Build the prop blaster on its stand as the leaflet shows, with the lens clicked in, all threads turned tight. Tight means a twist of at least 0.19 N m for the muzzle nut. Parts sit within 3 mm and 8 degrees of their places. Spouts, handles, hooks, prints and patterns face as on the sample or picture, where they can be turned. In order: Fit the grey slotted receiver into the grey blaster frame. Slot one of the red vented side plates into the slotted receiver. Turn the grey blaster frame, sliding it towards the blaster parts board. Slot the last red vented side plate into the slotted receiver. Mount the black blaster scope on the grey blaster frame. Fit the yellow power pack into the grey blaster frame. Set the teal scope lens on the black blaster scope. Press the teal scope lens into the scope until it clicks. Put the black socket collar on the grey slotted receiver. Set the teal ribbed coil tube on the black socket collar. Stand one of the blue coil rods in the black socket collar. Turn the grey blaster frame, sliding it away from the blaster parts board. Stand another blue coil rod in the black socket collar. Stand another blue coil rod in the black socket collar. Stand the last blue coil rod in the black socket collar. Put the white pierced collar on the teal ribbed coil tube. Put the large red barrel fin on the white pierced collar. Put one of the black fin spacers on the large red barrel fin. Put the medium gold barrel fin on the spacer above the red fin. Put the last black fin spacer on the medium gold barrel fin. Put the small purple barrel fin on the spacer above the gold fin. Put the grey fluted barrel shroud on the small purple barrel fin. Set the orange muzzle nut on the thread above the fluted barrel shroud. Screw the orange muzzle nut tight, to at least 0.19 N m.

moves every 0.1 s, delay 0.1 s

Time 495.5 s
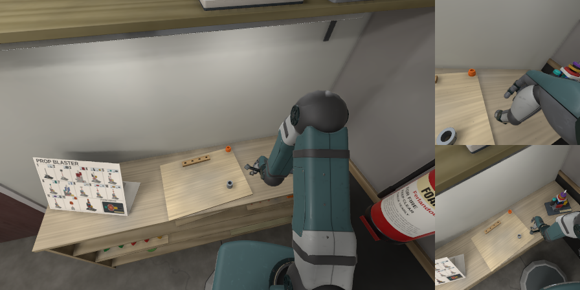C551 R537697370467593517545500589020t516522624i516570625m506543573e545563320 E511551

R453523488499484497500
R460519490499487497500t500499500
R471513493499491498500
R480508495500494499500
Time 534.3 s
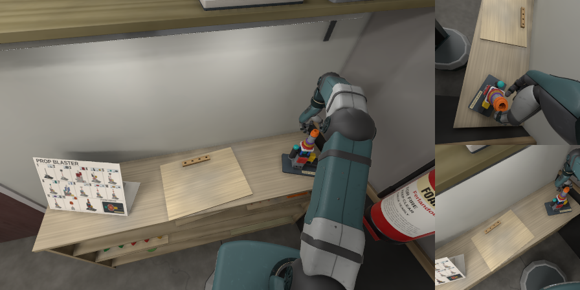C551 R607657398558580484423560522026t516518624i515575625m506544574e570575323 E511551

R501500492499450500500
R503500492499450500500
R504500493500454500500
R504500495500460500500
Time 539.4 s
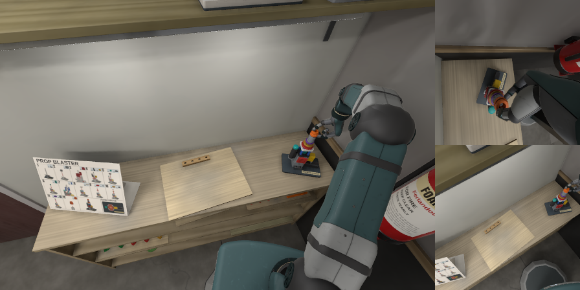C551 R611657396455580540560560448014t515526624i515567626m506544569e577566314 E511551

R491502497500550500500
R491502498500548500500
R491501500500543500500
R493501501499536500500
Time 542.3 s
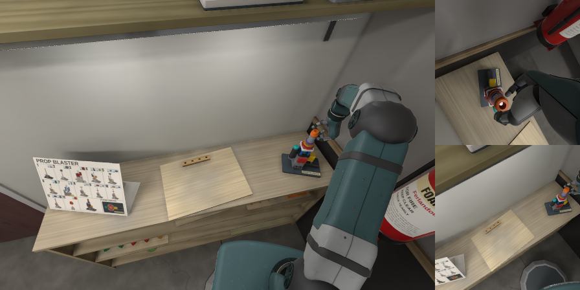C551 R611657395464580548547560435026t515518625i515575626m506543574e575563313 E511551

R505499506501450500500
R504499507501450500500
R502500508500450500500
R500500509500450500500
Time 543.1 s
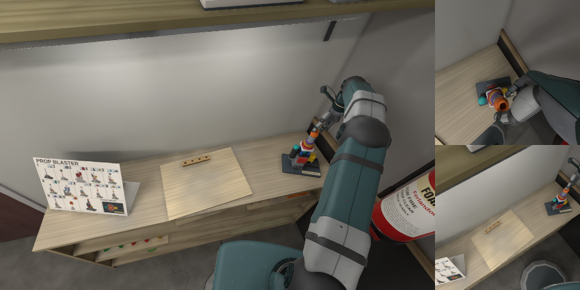C551 R611657398449580469568560541026t515518625i515575626m506543574e580580321 E511551

R493500505500450500500
R493500504500450500500
R492500503500450500500
R492501501500449500500
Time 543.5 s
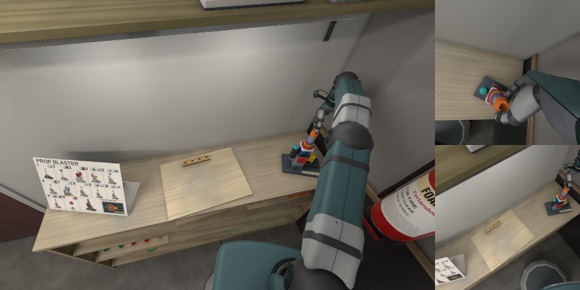C551 R610657399483580442523560577026t515518625i515575626m506543574e579589325 E511551

R492500499500449500500
R492500498500450500500
R493499497500450500500
R493500495500450500500
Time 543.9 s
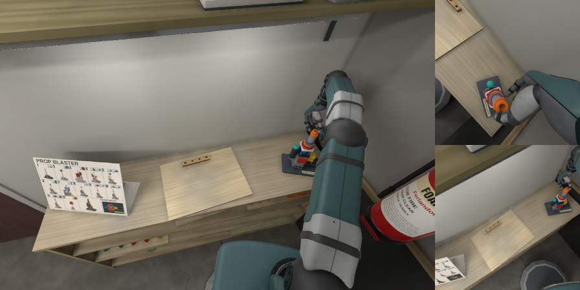C551 R608657399527580446465560572026t515518625i515575626m506543574e575588327 E511551

R494500494500450500500
R495500493500450500500
R497500492499450500500
R498500492499450500500
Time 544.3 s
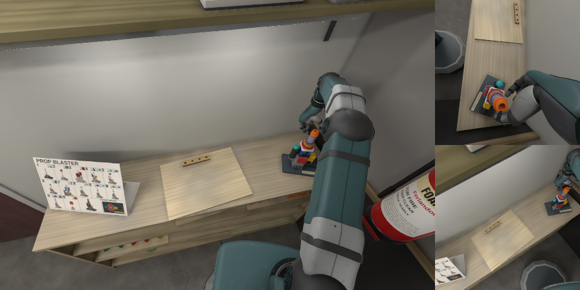C551 R607657398556580478426560529026t515518625i515575626m506543574e571578324 E511551

R499500492500450500500
R501500492500450500500
R503500492500450500500
R504500493500454500500
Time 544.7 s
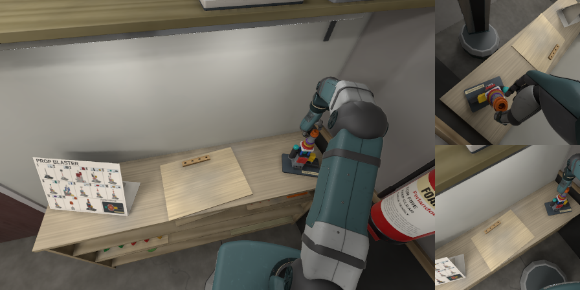C551 R607657396556580522426560472026t515518625i515575626m506543574e569568319 E511551

R504500495499460500500
R503500496499468500500
R503500498500477500500
R502500499500487500500
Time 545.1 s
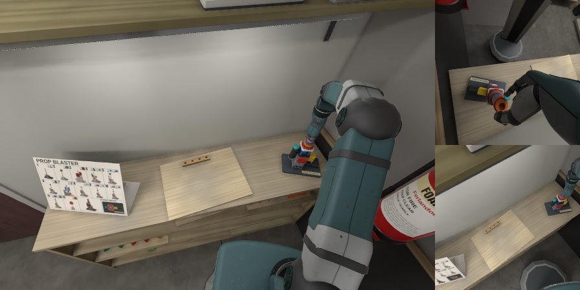C551 R608657395537580548451560437026t515518625i515575626m506543574e569563315 E511551

R501500499500495500500
R500500500500499500500
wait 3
Rt500506500i500494500
R500501500
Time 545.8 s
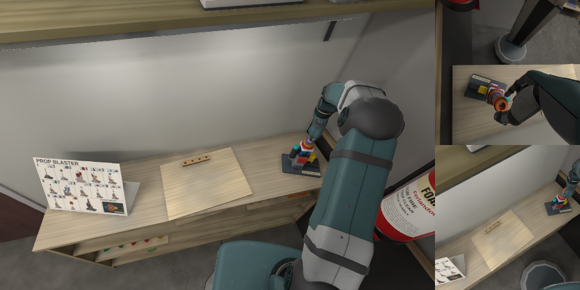C551 R608657395533580550456560433026t515518625i515575626m506543574e570562315 E511551

Rt500505500i500494500
Rt500500499i500494500
R500500500i500494500
Rt500505499i500496499
Rt501509499i501494498m500500498
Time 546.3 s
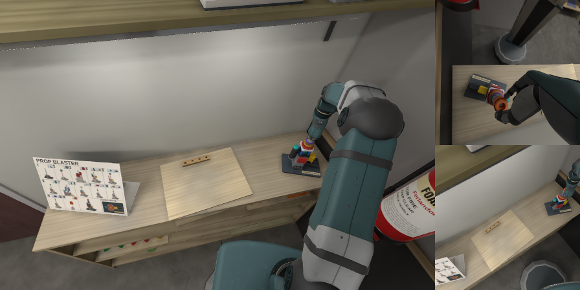C551 R608657395533580550456560433019t515522624i515568626m506543574e570562315 E511551

Rt501509499i501493498m500500497
hold
R499500501500506500500m500500498
R498500501500513500500t500506499m500500498
R497501503500523500500
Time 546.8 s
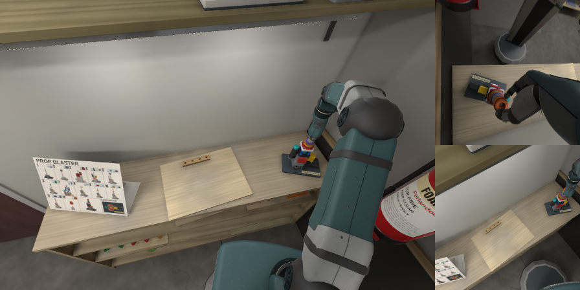C551 R608657395535580549454560435016t515524624i515567626m506543571e569562315 E511551

R497501504500532500500
R496500506500541500500
R497500507500547500500
R498501508500550500500t502507499i501493498
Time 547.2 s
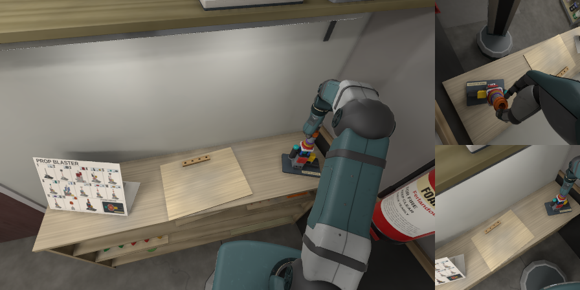C551 R607657396553580530430560461016t514524624i515567625m506543570e569566318 E511551

R499501508500550500500
R501501508500550500500
R502500508500551500500i500495499
R504500507500551500500
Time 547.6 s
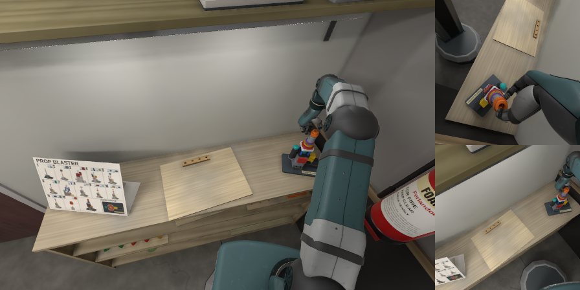C551 R607657398559580487422560518015t514524624i516566625m506543569e570575323 E511551

R505501506500551500500
R506501505500551500500i500495499
R507501504500550500500t503508499
R508501503500550500500
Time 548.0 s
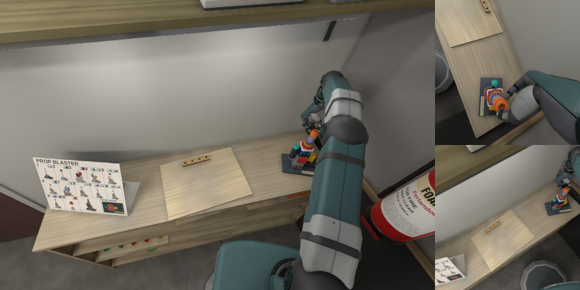C551 R608657399534580450455560566015t514524624i515565625m506543569e574586326 E511551

R508501501500551500500
R508501500500551500500
R508501498500551500500i501494499
R507501497500551500500
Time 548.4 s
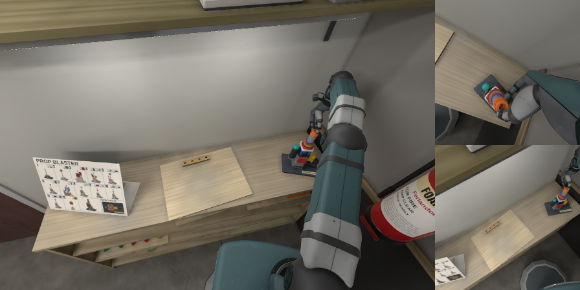C551 R610657400491580440512561579015t514525624i515566625m506543569e578593327 E511551

R506501495500551500500
R505501494500551499500
R504501493501551499500
R502501492500550500500
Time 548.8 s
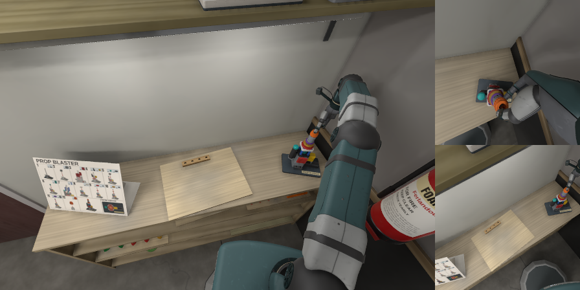C551 R611657399453580462562561550014t513525624i515566625m506543569e580585323 E511551

R500501492500550500500t505507499
R499501492500551500500
R497501491500551500500
R495502492500550500500
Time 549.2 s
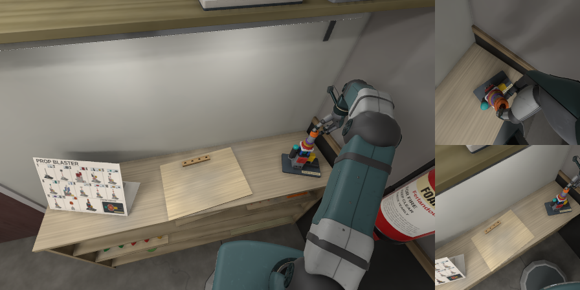C551 R612657397440580504580560494014t514526624i515566626m506543569e579573318 E511551

R494502493500550500500
R493502495500551500500
R492502496500551500500
R491502497500550500500
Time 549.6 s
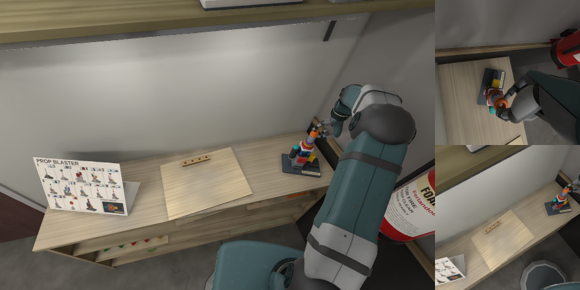C551 R611657395459580544555560442014t515526624i515566626m506543569e576565314 E511551

R491501499499548500500
R492501500499543500500
R493502501500536500500
R495502502500526500500
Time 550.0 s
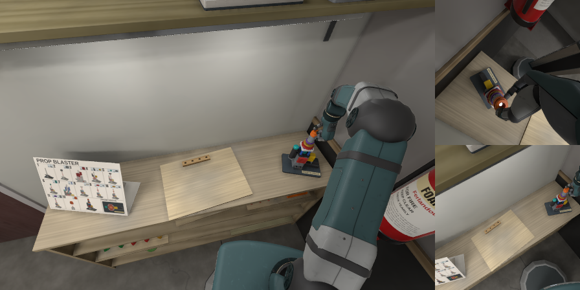C551 R610657395496580560505560420014t516526625i515566626m506543569e572561313 E511551

R497502502500517500500
R499502502500508500500
R500501501
Rt501506498
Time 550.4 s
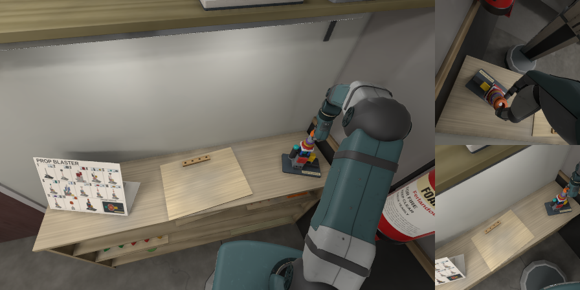C551 R609657395513580559483560422014t517526625i515566626m506543569e571561314 E511551

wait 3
Rt500503500i500496499
Rt500500501i500500501
Rt500498500i500502500
Rt500496500i500504500
Rt500493499i500508499m500500501
R500501501500500500500t500493500i500509500m500500502
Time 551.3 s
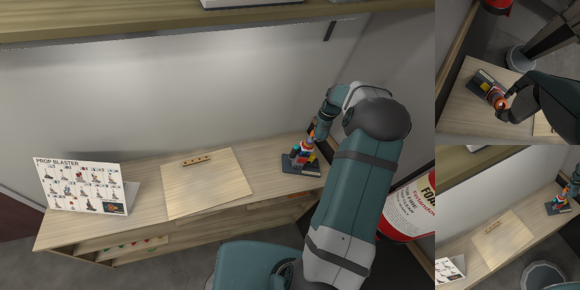C551 R609657395513580559483560422019t516523624i515569626m506543569e571561313 E511551

Rt500496500i500505500m500500502
Rt499500500i500501500m500500503
R501500499500496500500t500501500i500499500m500500503
R502500499500490500500
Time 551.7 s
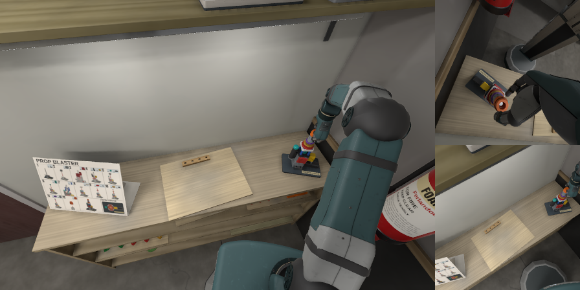C551 R609658395513580559483560422027t515518624i515576626m506543572e571561313 E511551

R503500499500482500500
R505499500500472500500
R506499501500463500500
R508500502500456500500
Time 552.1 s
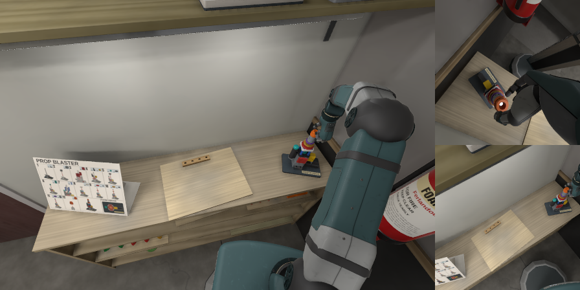C551 R610657395493580560509560421026t515519624i515575626m506543574e572561313 E511551

R508500502500452500500
R507500504500450500500
R506500505500450500500
R504500507500450500500
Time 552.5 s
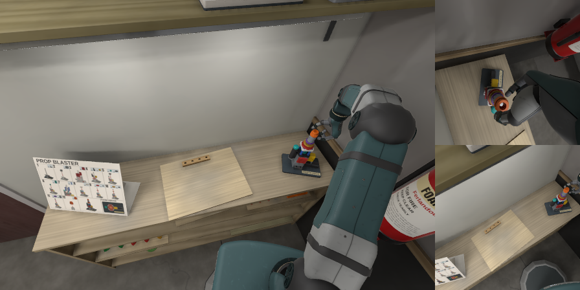C551 R611657395456580541558560445026t515519624i515575626m506543574e576565314 E511551

R503500508501450500500
R502500508501450500500
R501499508500450500500
R499500508500449500500
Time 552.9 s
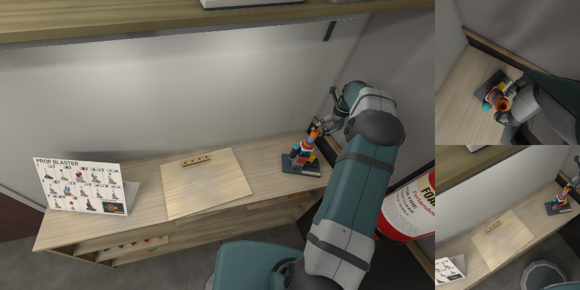C551 R612657397440580501580560499026t515519624i515575626m506543574e579572317 E511551

R498500508500449500500
R496500507500450500500
R494500506500450500500
R493500505500450500500
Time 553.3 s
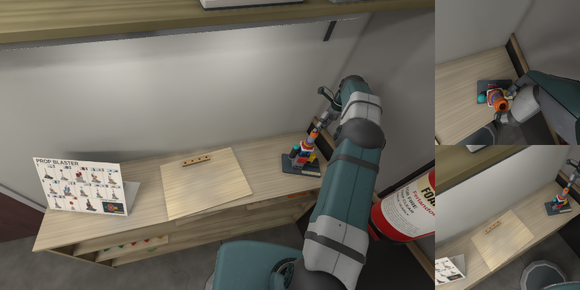C551 R611657399455580460560560553026t515519624i515575626m506543574e580584322 E511551

R493500504500450500500
R493500503500450500500
R492500501500449500500
R492500499500449500500
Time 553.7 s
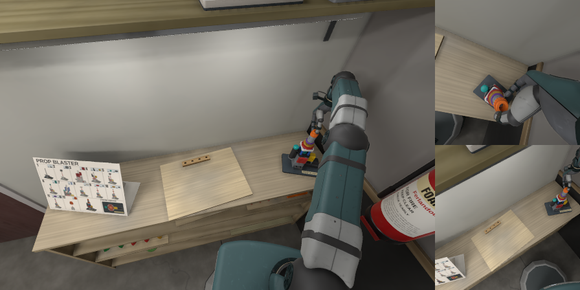C551 R610657400494580440508560579026t515519624i515575626m506543574e578592326 E511551

R492500498500450500500
R492500496500450500500
R493500495500450500500
R494499494500449500500
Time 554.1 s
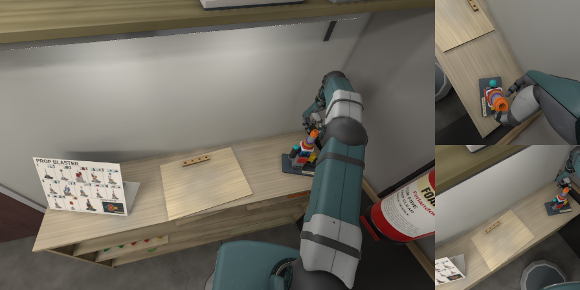C551 R608657399536580452452560564026t515519624i515575626m506543574e574586326 E511551

R496500493500450500500
R497500492500450500500
R498500492500450500500
R499500492500450500500
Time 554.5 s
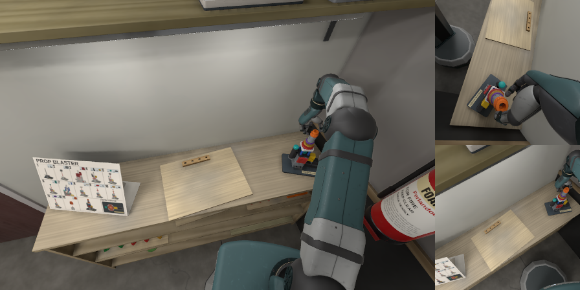C551 R607657397559580489422560515026t515519624i515575626m506543574e570575323 E511551

R501500492499450500500
R503500492499450500500
R504500493500454500500
R504500494500460500500
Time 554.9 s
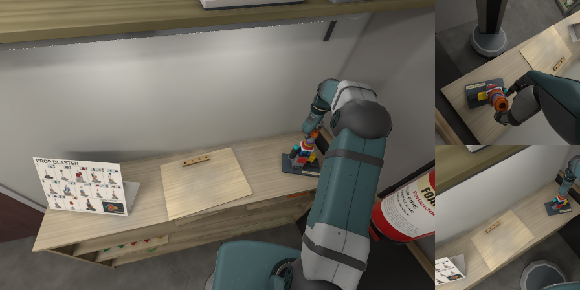C551 R607658396551580531432560458026t515519624i515575626m506543574e569566318 E511551

R503500496500469500500
R503500498500478500500
R502501499500486500500
hold
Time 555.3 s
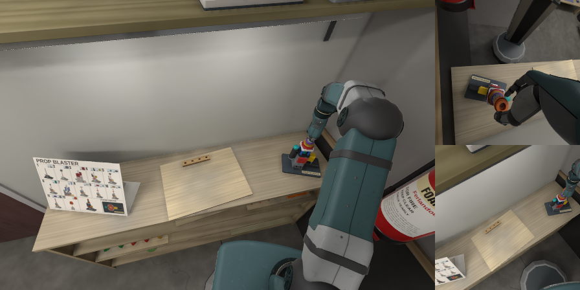C551 R608658395534580550455561435026t515519624i515575626m506543574e570562315 E511551

hold
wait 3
Rt500504500i500494500
R499500499
Rt500504500i500494500
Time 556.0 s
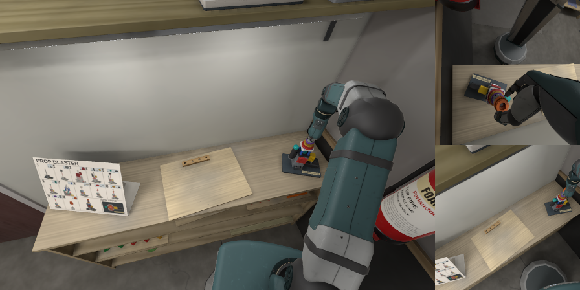C551 R608658395533580551456561433024t516519624i515574626m506543574e570562315 E511551

Rt500499500i500494500
R500500500i500494500
Ri500494500
Rt500507499i501493498
Rt500508499m500500498
R500500501500501500500t500509499i501492498m500500497
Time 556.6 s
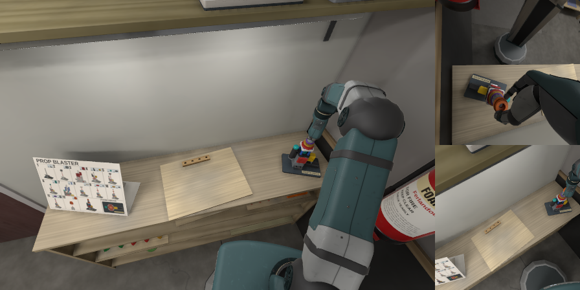C551 R608658395533580551456560433019t516521624i515566626m506543574e570562315 E511551

R500500501500506500500t500507499
R499500502500513500500t500506499m500500498
R497500503500523500500i501492498m500500498
R496500505500532500500
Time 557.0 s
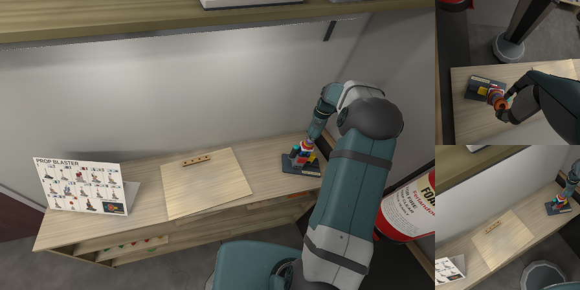C551 R608658395538580547450560438016t515524624i515566626m506543571e569563315 E511551

R496500506500541500500
R497500507500547500500
R498501508500549500500i501491498
R499500509500550500500t502506499
